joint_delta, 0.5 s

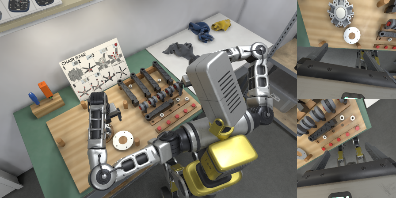R joints 120 21 -98 110 -63 84 -95, 340 -26 257, 0 0 -100, 0 -100 0, 110. L joints 53 110 -33 116 111 -102 24, 264 450 282, 2 -2 -100, 15 -99 2, 110. Torso joints 374. Base. Camera -231 401 1124, 55 -18 -81, -31 -95 -1

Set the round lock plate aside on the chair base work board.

R501500500500501501500500 L725461279521438467510500 T499
